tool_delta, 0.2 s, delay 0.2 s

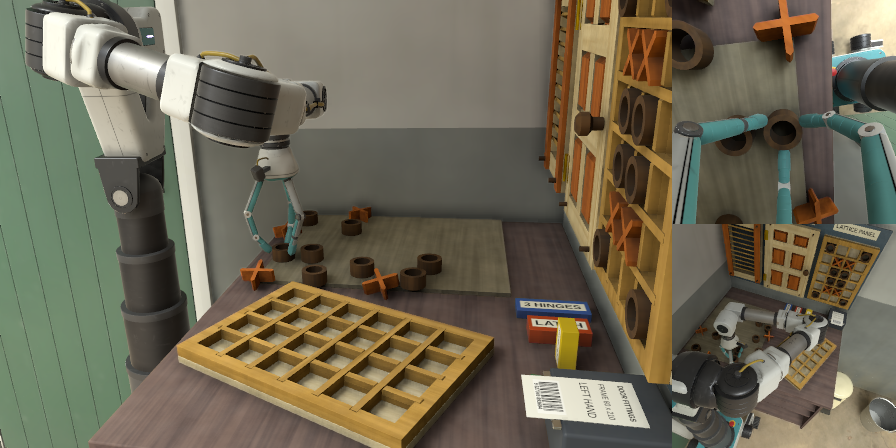R -126 422 1119, 0 100 0, -66 0 75, 43, tips 0 -29 200, 23 13 199, -24 14 199. Base. Camera 458, -1 32 95, 100 4 0

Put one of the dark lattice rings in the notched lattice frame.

R500499492500500500483t500510497i487493496m513492496 B500500500
